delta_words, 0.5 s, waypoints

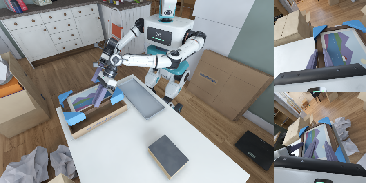R -287 525 651, -46 59 -66, -26 63 73, 39. L -242 544 473, -48 73 -48, -56 16 81, 25. Base. Camera 675, -2 70 72, 100 3 0

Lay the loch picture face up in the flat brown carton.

R left 79 down 22 near 2 tipaway 29 ccw 18 tipleft 6 L up 2 tipaway 0 close 25
